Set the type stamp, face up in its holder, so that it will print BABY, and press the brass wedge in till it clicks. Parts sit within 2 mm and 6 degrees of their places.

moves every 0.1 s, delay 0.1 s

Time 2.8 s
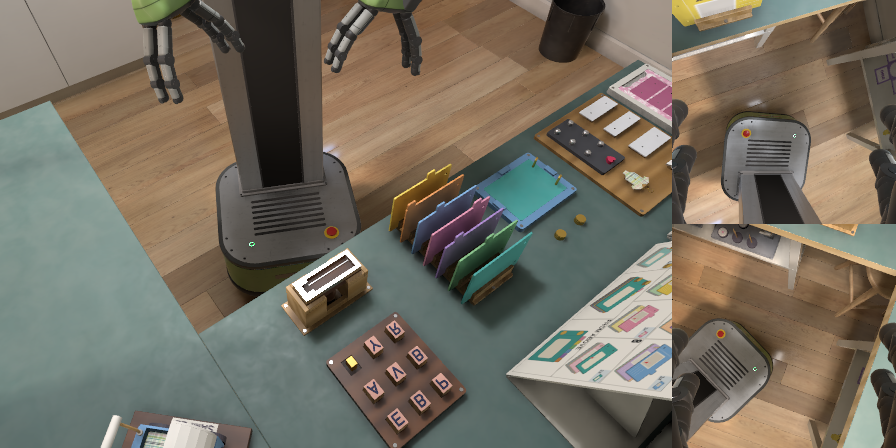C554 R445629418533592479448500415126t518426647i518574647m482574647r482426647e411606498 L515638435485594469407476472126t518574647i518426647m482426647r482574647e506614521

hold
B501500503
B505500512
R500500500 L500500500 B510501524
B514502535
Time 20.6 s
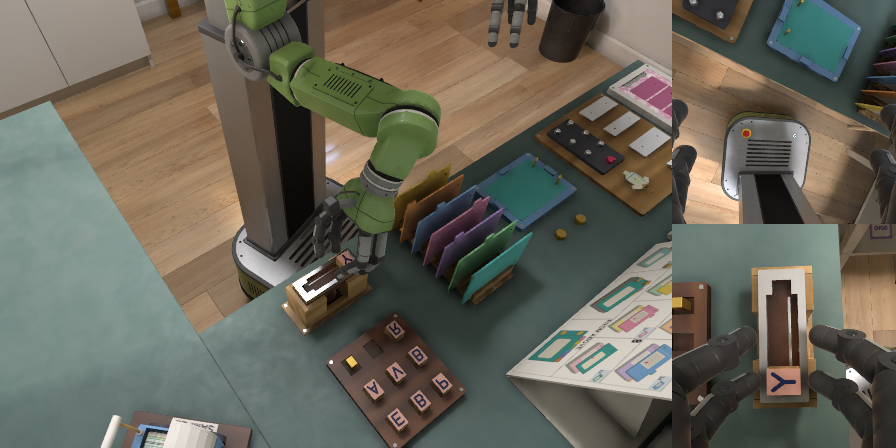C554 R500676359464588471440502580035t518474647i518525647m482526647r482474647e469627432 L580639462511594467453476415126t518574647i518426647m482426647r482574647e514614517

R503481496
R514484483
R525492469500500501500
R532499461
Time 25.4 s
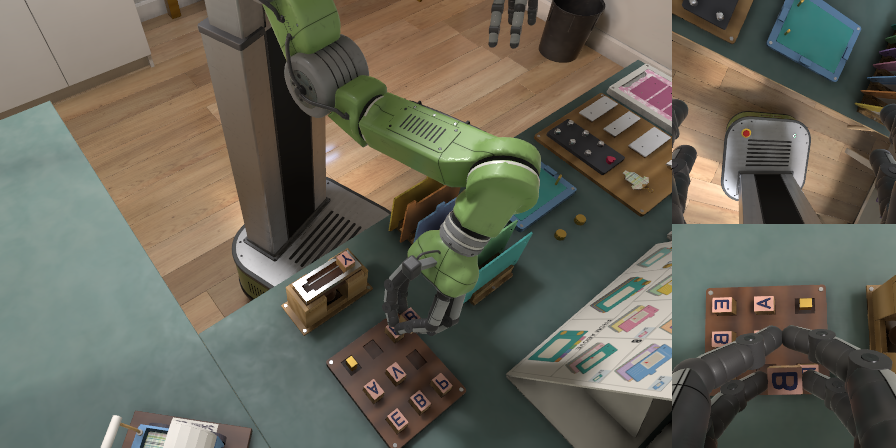C554 R523668331463588469439502579000t518493646i518506646m482520647r482481647e493622406 L580639462511594467453476415126t518574647i518426647m482426647r482574647e513614517

R458499539
R459500539
R461502538e466505538
R469507530e473503530
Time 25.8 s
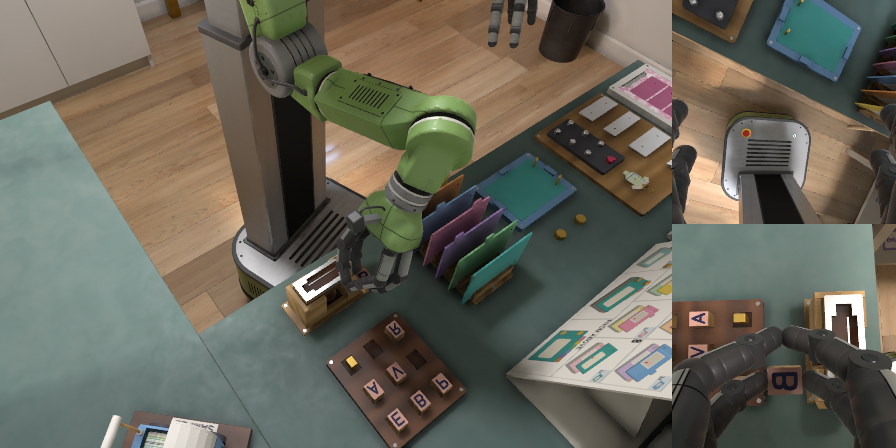C554 R506667347463588470439502580000t518493646i518506646m482520647r482481647e478626422 L580639462511594467453476415126t518574647i518426647m482426647r482574647e514614517

R479513520e482501521
R490514509e491501511 Le500499500
R496513503
R499508500
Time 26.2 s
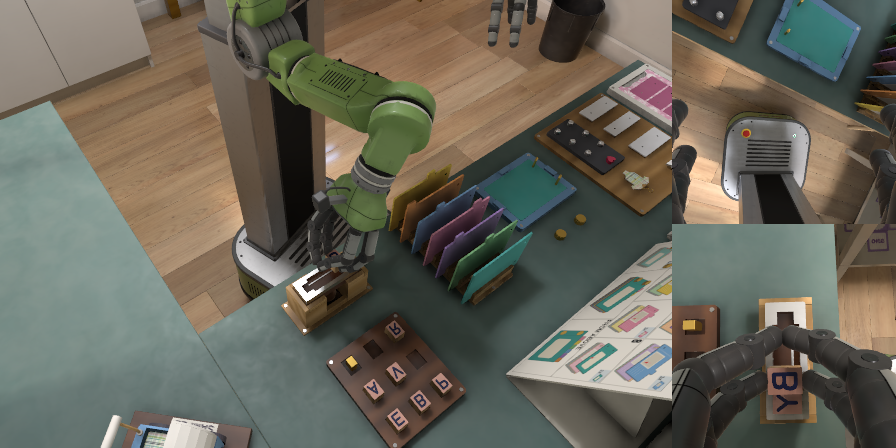C554 R496671356462588470440501580000t518493646i518506646m482520647r482481647e469627432 L580638462511594467453476415126t518574647i518426647m482426647r482574647e514614517

hold
hold
hold
hold
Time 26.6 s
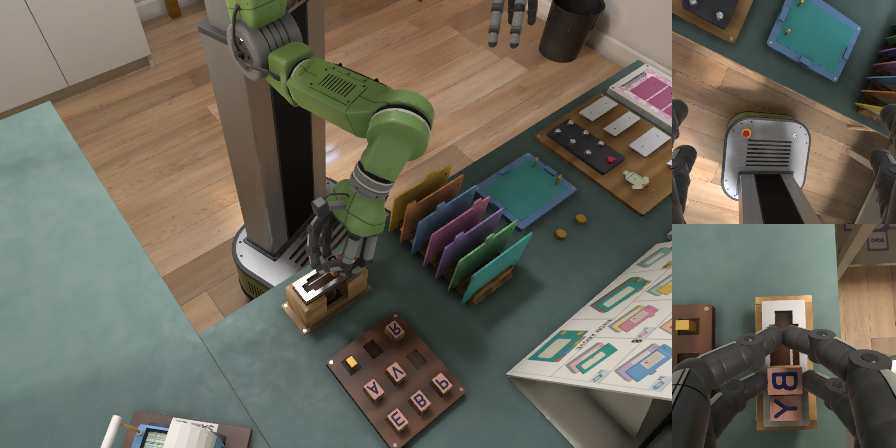C554 R496673356462588470440501580000t518493646i518506646m482520647r482481647e469627432 L580639462511594467453476415126t518574647i518426647m482426647r482574647e514614517

hold
hold
hold
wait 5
R501502501
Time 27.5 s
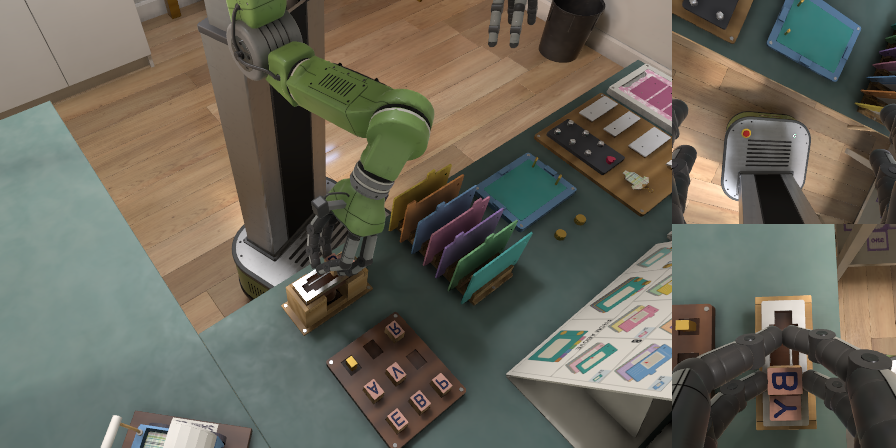C554 R496673356462588470440501580000t518493646i518506646m482520647r482481647e469627432 L580639462511594467453476415126t518574647i518426647m482426647r482574647e514614517

R502504501
R501504501
R500504501
R500505501
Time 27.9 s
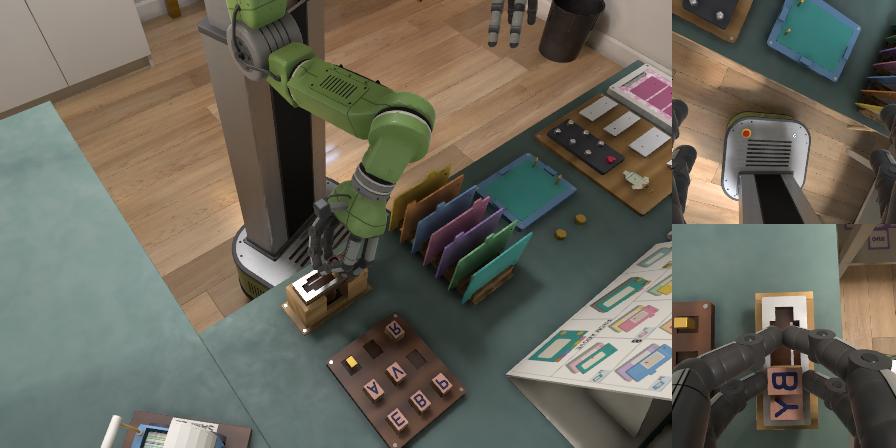C554 R497674356462587470440501580000t518493646i518506646m482520647r482481647e469627432 L580639462511594467453476415126t518574647i518426647m482426647r482574647e514614517

R500505501
R501504502
R501502502
hold
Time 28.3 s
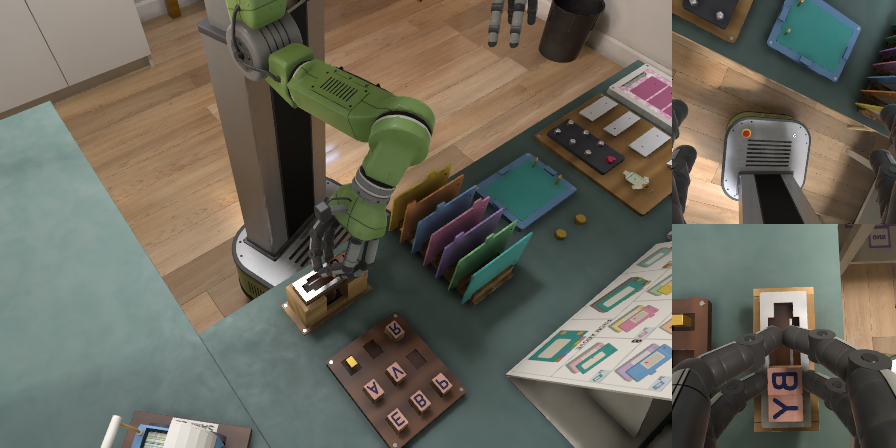C554 R497676356462587470440501580000t518493646i518506646m482519647r482481647e469627432 L580639462511594467453476415126t518574647i518426647m482426647r482574647e514614517

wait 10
Rt500500499i500500499m500496498r500504498
Rt500493500i500508500m500500499r500500499
Rt500485501i500516501m500504500r500495500
Rt500483501i500518501m500506500r500494500
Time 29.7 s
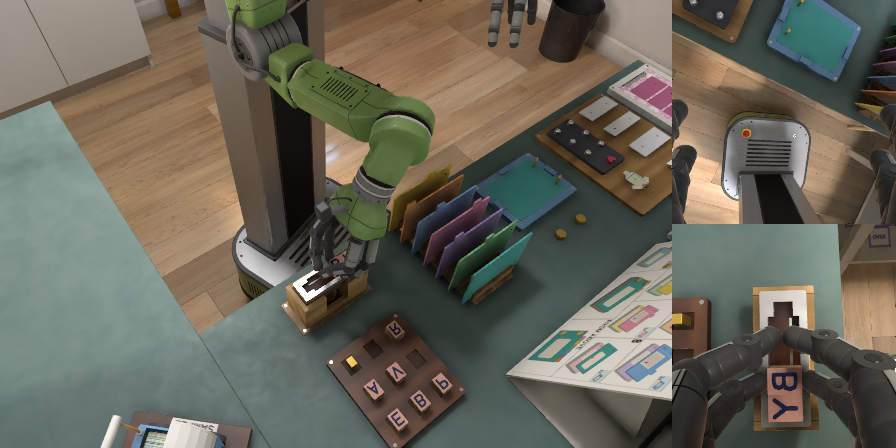C554 R497677356462588470440501580004t518489646i518509645m482520646r482480646e469627432 L580639462511594467453476415126t518574647i518426647m482426647r482574647e514614517

Rm500506501r500494501
Rr500497500
Rm500502500
hold
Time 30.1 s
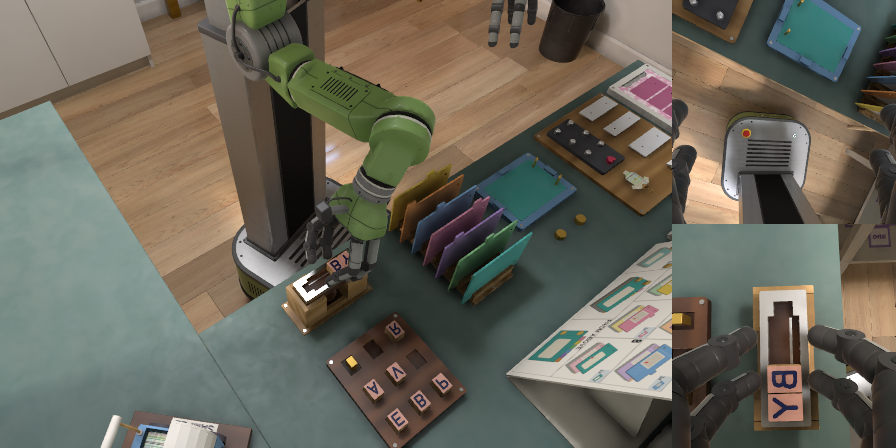C554 R497677356462588470440501580034t518474646i518525646m482526647r482475647e469627432 L580639462511594467453476415126t518574647i518426647m482426647r482574647e514614517

hold
R500498500
R500492500m500499500
R500482499
R503481488
R509488470
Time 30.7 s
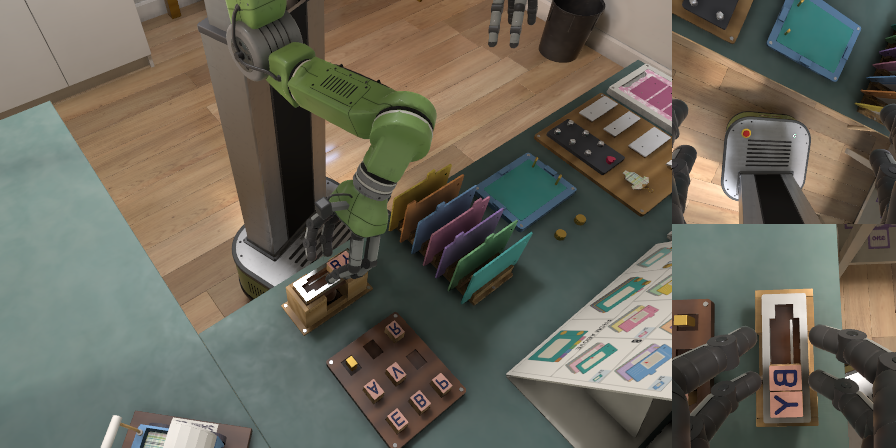C554 R497673356462588470440501580035t518474646i518525646m482526647r482475647e469627431 L580639462511594467453476415126t518574647i518426647m482426647r482574647e514614517

R514496455
R516500449
R516502447
R516503448500500501500
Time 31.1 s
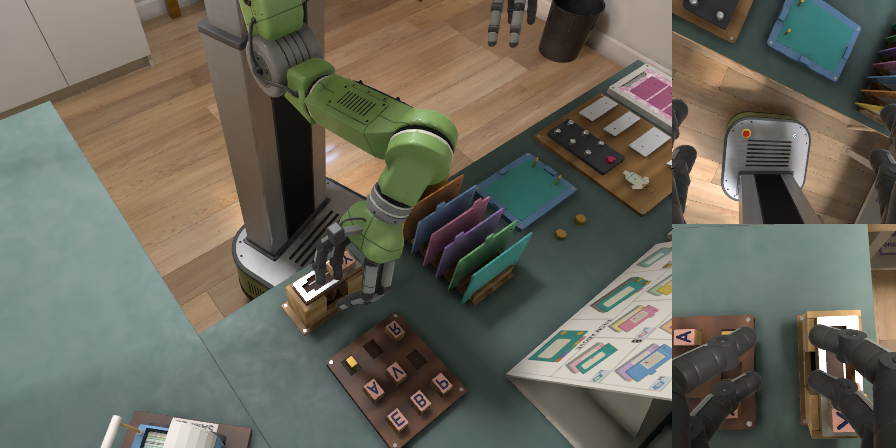C554 R502670340462588471440501580035t518474646i518525646m482525646r482475647e480627419 L580638462511594467453476415126t518574647i518426647m482426647r482574647e514614517

R515505450
R515509453
R512517461
R508526472
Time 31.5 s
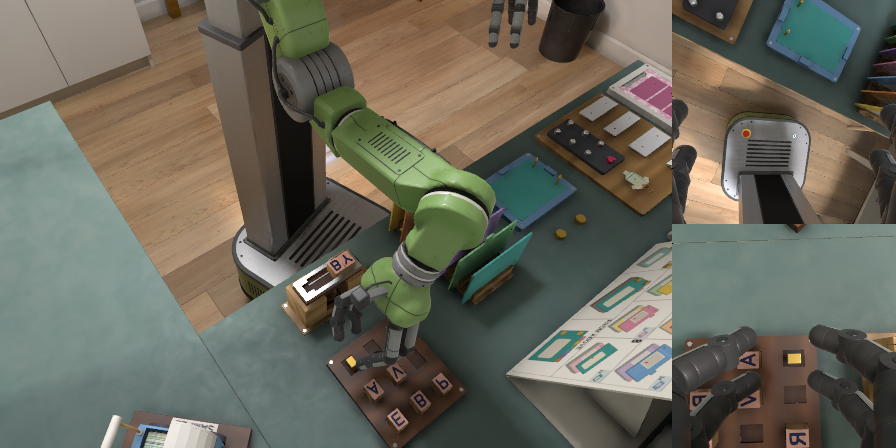C554 R509673319460587472440499580035t518474646i518525646m482525646r482475647e491622401 L580639462511594467453476415126t518574647i518426647m482426647r482574647e514614517

R505531485
R502528494
R500520500
hold
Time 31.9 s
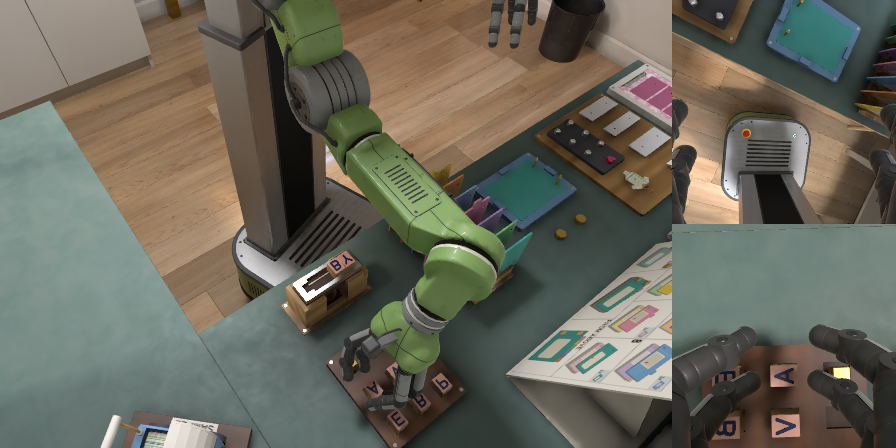C554 R512684311460587472440499580035t518474646i518525646m482525646r482475647e495619393 L580639462511594467453476415126t518574647i518426647m482426647r482574647e514614517

hold
hold
R500500501500499500500
hold
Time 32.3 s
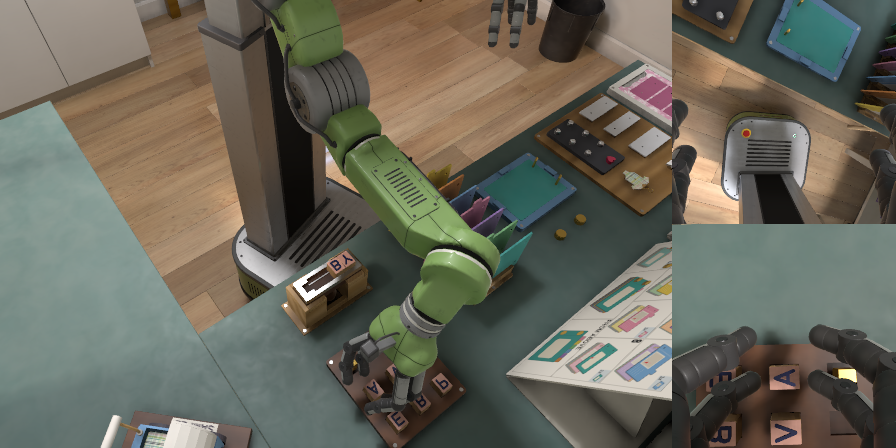C554 R512687311461587471440500580035t518474646i518525646m482525646r482475647e495620393 L580639462511594467453476415126t518574647i518426647m482426647r482574647e514614517

hold
R499504501499500499500t500501500e500494500 Le498496501
R499508501
R499510502499499499500
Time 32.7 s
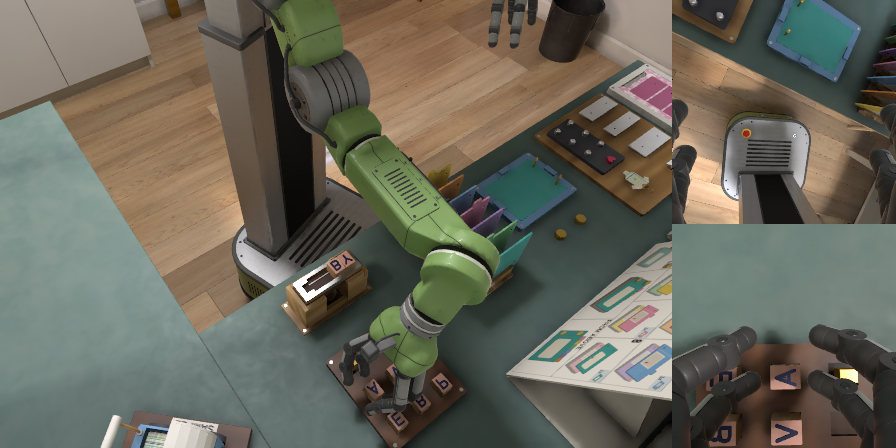C554 R512688311461587470439500579035t518474646i518525646m482525646r482475647e495619394 L580639462511594468453476415126t518574647i518426647m482426647r482574647e513614517

R499510502t500502500i500498500m500497500r500503500
R499507501t500505500i500496500m500495500r500505500
R500503500i500496500
R500501501t500505500i500496500m500495500r500505500
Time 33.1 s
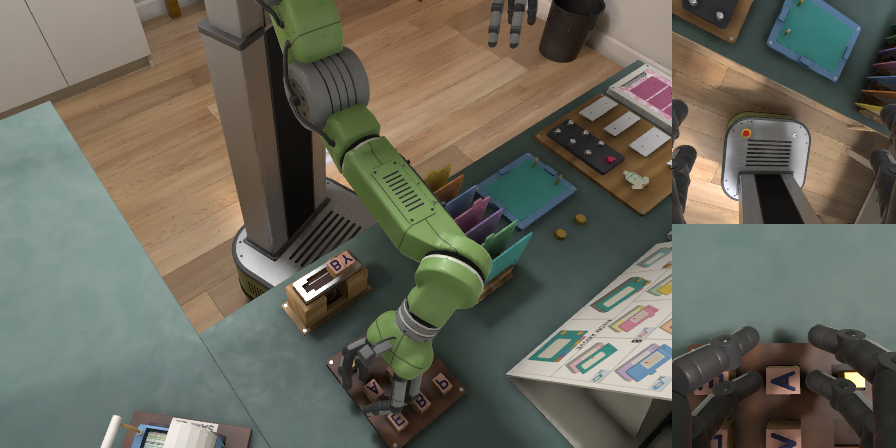C554 R511692311462587469439501579031t518477646i518524646m482523647r482477647e495618393 L580639462511594467453476415126t518574647i518426647m482426647r482574647e513613517

R500500501t500505500i500496500m500495500r500505500
Ri500496500m500495500r500505500
Rt500505500i500496500m500501500r500499500
Rt500504500i500496500m500500499
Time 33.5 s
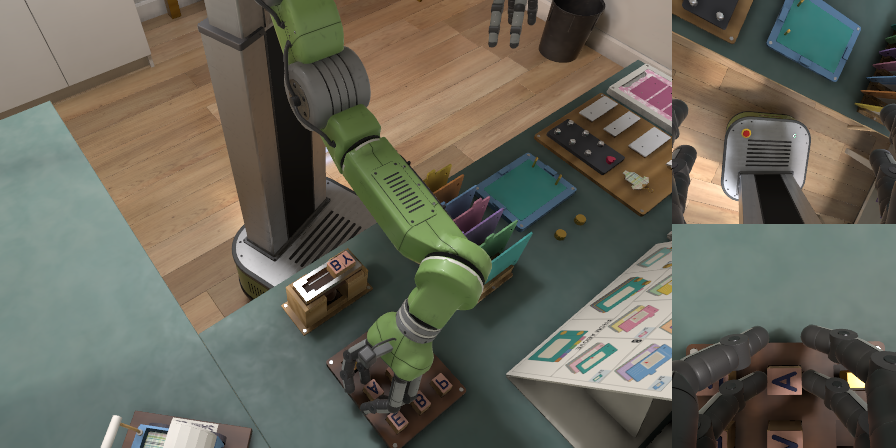C554 R512692311462587469439501579020t518483646i518519646m482519647r482480647e495618393 L580639462511594467453476415126t518574647i518426647m482426647r482574647e513613517

Rt500505500i500496500r500499499
Rt500504500i500496500
Rt500504500i500496500
Rt500504500i500496500m500501500
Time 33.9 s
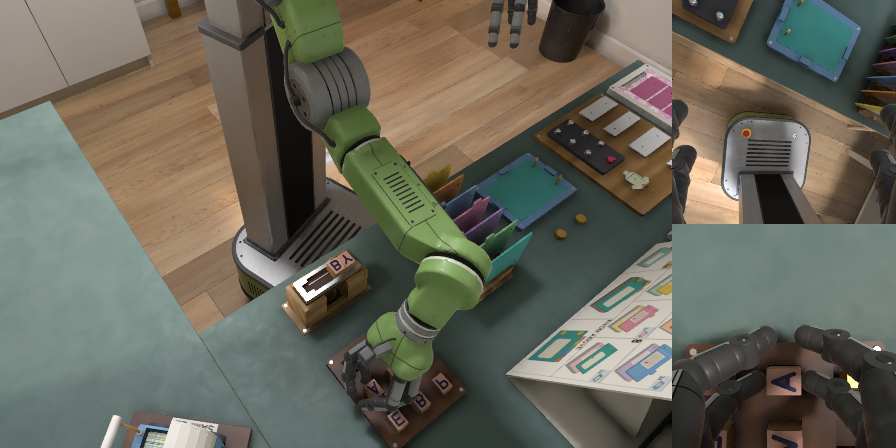C554 R512692311462587469439501579010t518489646i518515646m482520646r482479646e495618393 L580639462511594467453476415126t518574647i518426647m482426647r482574647e513613517

Rt500504500i500495500
Rt500504500i500495500
Rt500504500i500495500
Ri500495500
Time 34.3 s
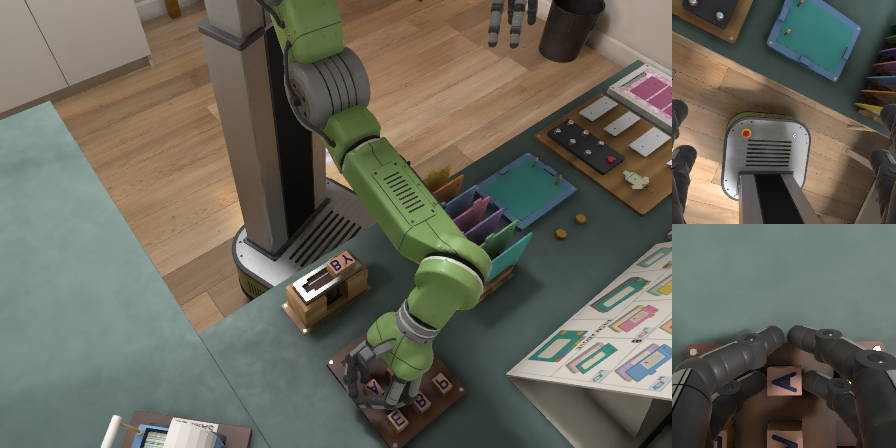C554 R512692311462587469439501579000t518493646i518510646m482521646r482479646e495618393 L580639462511594467453476415126t518574647i518426647m482426647r482574647e513613517

Rt500501499i500498499m500498500r500502500
Rt500505497i500492496m500492498r500508498
R500496501t500502499i500496499m500496500r500504500
R500489501t500501500i500498500m500499500r500501500
R500479501t500503499i500495498m500496499r500504499
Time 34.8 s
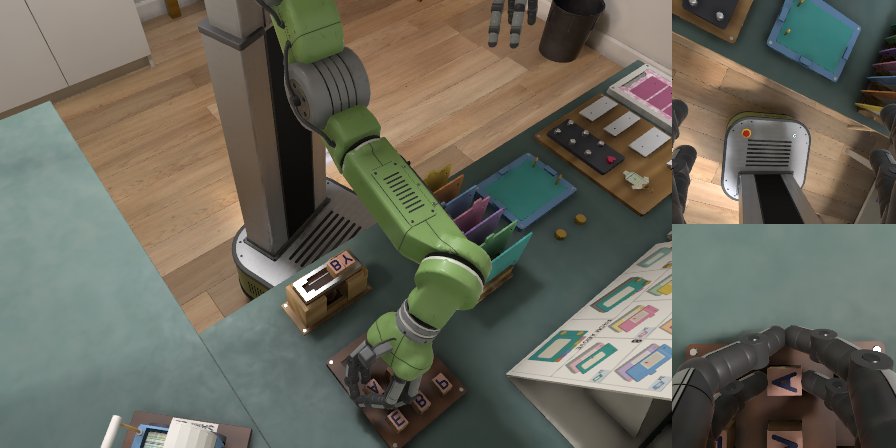C554 R512692311462587469439501579000t518495646i518507646m482519646r482481646e495618393 L580639462511594467453476415126t518574647i518426647m482426647r482574647e513613517

R499465501
R498455504
R494452513
R489458525
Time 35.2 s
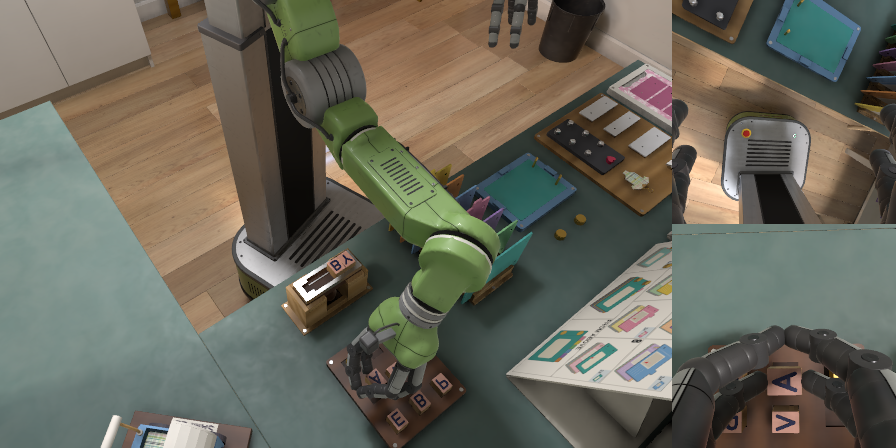C554 R512679311463587469438502579000t518495647i518507647m482519647r482480646e493619396 L580639462511594467453476415126t518574647i518426647m482426647r482574647e513613517

R482473538500501501500
R478487547
R476496551501501501500
R476499552
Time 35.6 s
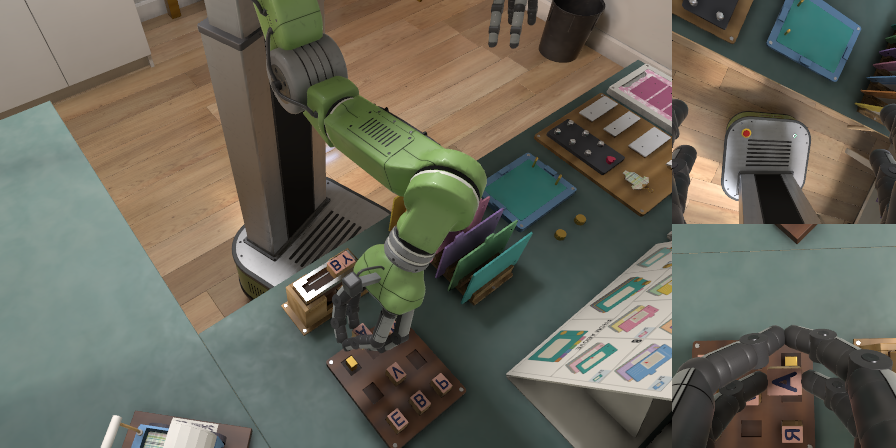C554 R505667325463587468439502579000t518495647i518507646m482519647r482480646e486623409 L580639462511594468453476415126t518574647i518426647m482426647r482574647e513613517

R477501552t500503499
R477502550
R482507539i500496498
R487513526t500502498
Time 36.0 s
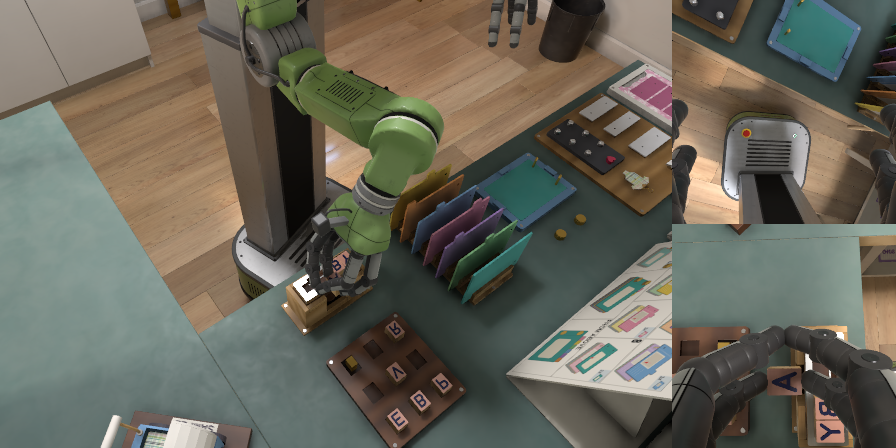C554 R496667346463587469439502579000t518495647i518507646m482519647r482480646e474624427 L580639462511594467453476415126t518574647i518426647m482426647r482574647e513613517

R494515513
R498513505
R500508501
hold
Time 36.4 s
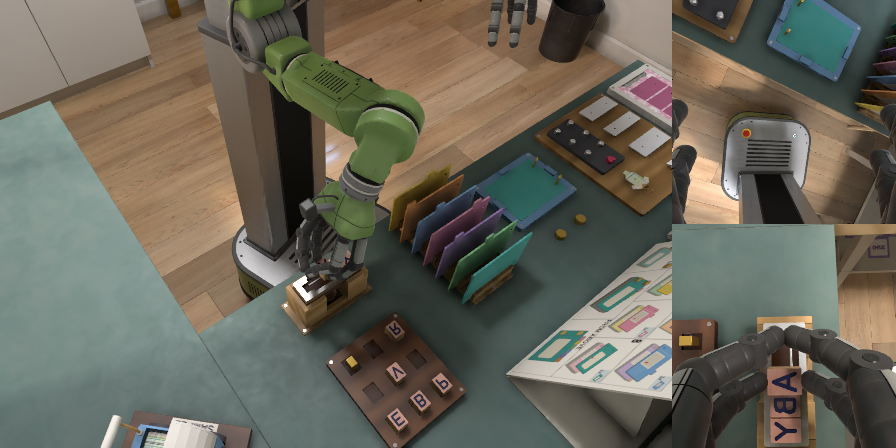C554 R492672353462587469439501579000t518494646i518507646m482519647r482480646e469624433 L580638462511594467453476415126t518574647i518426647m482426647r482574647e513613517

hold
hold
hold
hold
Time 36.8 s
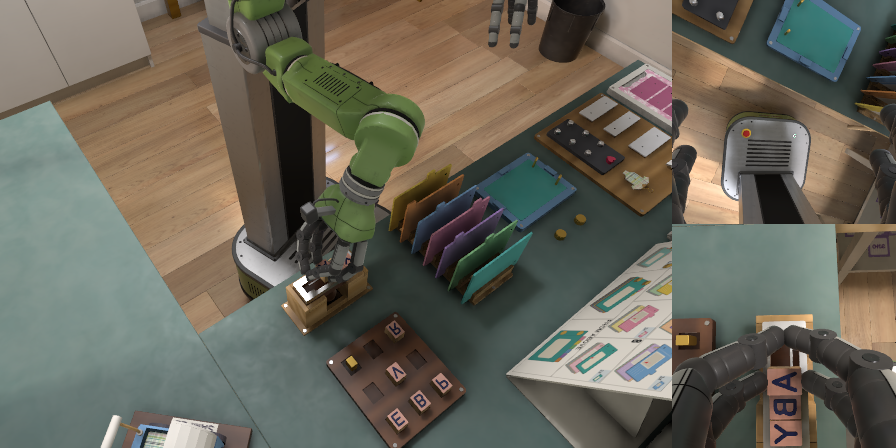C554 R492673353462587470439501579000t518494646i518507646m482519647r482480646e469624433 L580639462511594467453476415126t518574647i518426647m482426647r482574647e513613517

hold
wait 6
R500502500
R500503500
R500504500
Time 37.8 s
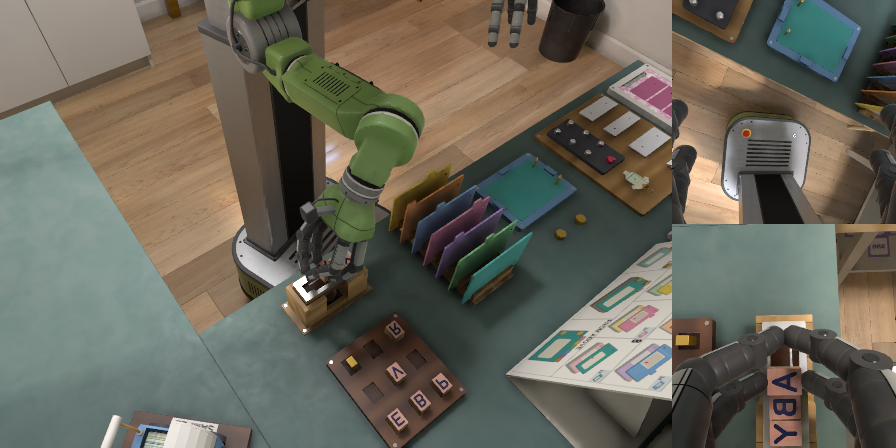C554 R492673353462587470439501579000t518494646i518507646m482519647r482480646e469625433 L580639462511594467453476415126t518574647i518426647m482426647r482574647e513613517

R500504501
R500505501
R501505501t500502499
R501503501
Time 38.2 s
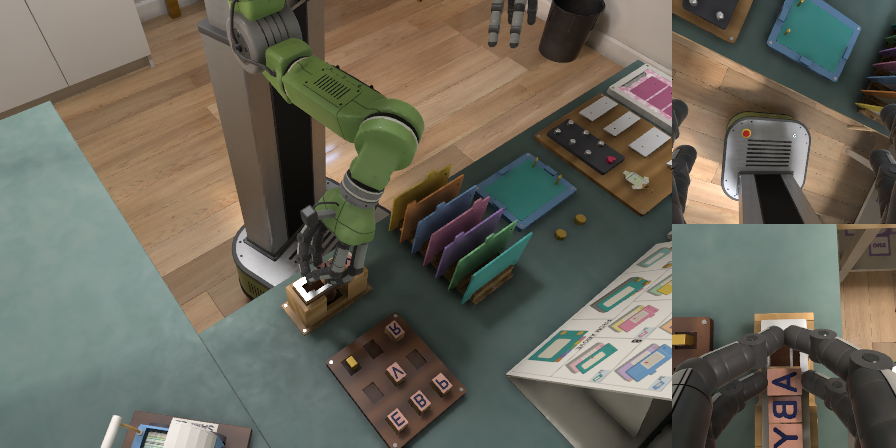C554 R492675353462587470439501579000t518494646i518507646m482519647r482480646e469625433 L580639462511594467453476415126t518574647i518426647m482426647r482574647e513613517

R501502501
R500501501
hold
hold
